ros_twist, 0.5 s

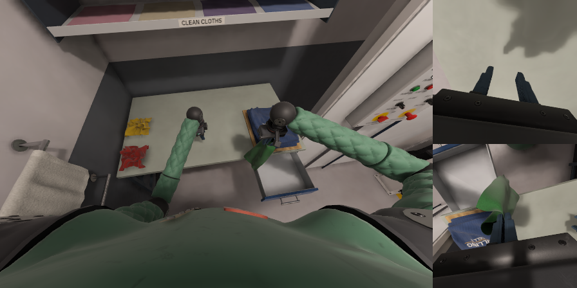R 511 -244 1064, 5 0 -100, -12 99 0, 3. L 683 84 883, 8 -14 -99, 100 1 8, 45. Base. Head 0 58. Camera 130 -4 1664, 52 0 -85, 0 -100 0

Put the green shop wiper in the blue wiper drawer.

right_twist: {linear: {x: -0.024, y: -0.132, z: -0.011}, angular: {x: -0.01, y: 0.03, z: 0.04}}
right_gripper: {position: 0.000}
left_twist: {linear: {x: 0.000, y: 0.000, z: 0.000}, angular: {x: 0.00, y: 0.00, z: 0.00}}
left_gripper: {position: 0.045}
cmd_vel: {linear: {x: 0.000, y: 0.000}, angular: {z: 0.000}}
head: {pan: 0.00, tilt: 0.00}
